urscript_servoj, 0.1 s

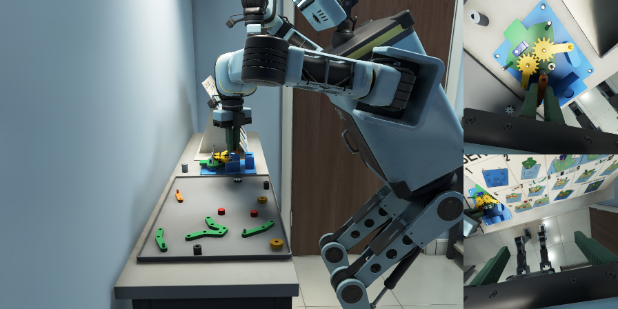R joints 158 40 -88 107 -54 105 -107, 398 -170 1145, 0 0 -100, 0 -100 0, 110. L joints 135 25 -105 107 100 -78 26, 466 76 894, 1 -1 -100, -79 -61 0, 12. Torso joints 356. Base. Camera 406 1185 1181, 6 -96 -27, -100 -5 -3
servoj([2.7627, 0.6942, -1.5307, 1.8734, -0.9345, 1.8365, -1.8639]) # right
rq_move(0) # right
servoj([2.3599, 0.4427, -1.8250, 1.8669, 1.7479, -1.3605, 0.4587]) # left
rq_move(227) # left
set_torso([0.356])
set_base([0.000, 0.000, 0.0000])

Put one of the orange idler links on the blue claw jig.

servoj([2.3517, 0.4497, -1.8291, 1.8816, 1.7273, -1.3433, 0.4738]) # left
rq_move(255) # left
set_base([0.000, 0.000, -0.0004])
